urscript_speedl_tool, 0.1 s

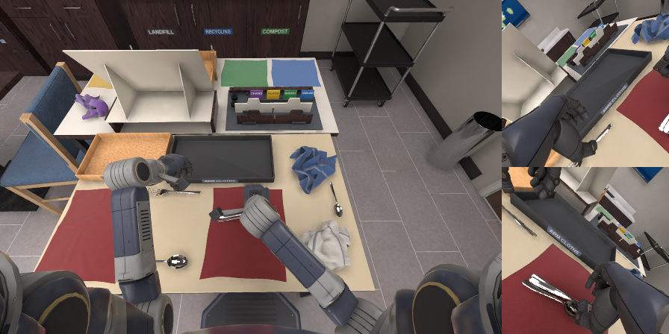R 0 659 285, 1 100 0, -5 0 100, 11, tips 18 28 106, 18 66 108, 7 44 74, -10 40 66, -21 39 60. L -212 593 346, 0 100 0, -25 0 -97, 41, tips 14 -19 124, 21 -75 125, 4 -75 125, -13 -75 122, -28 -77 110. Base. Head 0 56. Camera 706, 0 83 56, 100 0 0

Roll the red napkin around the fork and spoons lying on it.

speedl(in_tool([-0.099, 0.083, -0.057, 0.00, 0.04, -0.16]), a=5) # right
rq_move(217) # right
set_thumb([-0.005, -0.009, -0.004]) # right
set_index([-0.005, 0.010, 0.000]) # right
set_middle([0.000, 0.000, 0.000]) # right
set_ring([0.000, 0.000, 0.000]) # right
set_little([0.000, 0.000, 0.000]) # right
speedl(in_tool([0.000, 0.000, 0.000, 0.00, 0.00, 0.00]), a=5) # left
rq_move(146) # left
set_thumb([0.000, 0.000, 0.000]) # left
set_index([0.000, 0.000, 0.000]) # left
set_middle([0.000, 0.000, 0.000]) # left
set_ring([0.000, 0.000, 0.000]) # left
set_little([0.000, 0.000, 0.000]) # left
set_base([0.000, 0.000, 0.00])
set_head([0.00, 0.00])
